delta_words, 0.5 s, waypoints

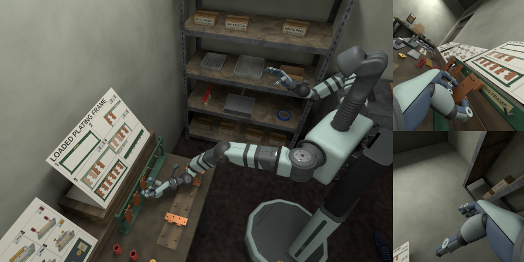R 388 768 1116, -92 -17 -35, -27 -37 89, 81, tips 13 -10 103, 18 89 104, 3 90 105, -11 90 102. L -245 1001 604, -97 -6 23, 23 8 97, 22, tips 13 -15 91, 14 -62 92, 5 -38 53, -9 -36 47. Base. Camera 1103, 0 73 69, 100 1 0

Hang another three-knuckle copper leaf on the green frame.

R right 0 L right 0 open 15t499510503i499489503m500502510r500502508 B500500500
